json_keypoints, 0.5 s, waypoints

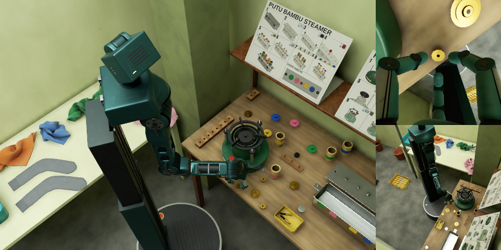R 375 -15 51, 0 0 -100, -68 -73 0, 40, tips 0 -28 152, 24 14 152, -24 14 152. Base. Camera 111 -838 1648, 5 61 -79, 97 -22 -11
{"arm": {"points": [374.9, -14.3, 171.0, 395.3, 7.0, 51.0, 354.7, -36.6, 51.1], "thumb": [0.0, -28.5, 152.3], "index": [23.9, 13.8, 152.4], "middle": [-24.4, 14.1, 152.5]}, "base": [0.0, 0.0, 0.000]}

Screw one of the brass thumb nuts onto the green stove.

{"arm": {"points": [375.0, -14.4, 136.3, 395.6, 7.1, 16.3, 354.7, -36.7, 16.4], "thumb": [0.0, -28.3, 152.3], "index": [24.2, 14.1, 152.5], "middle": [-24.7, 14.4, 152.6]}}
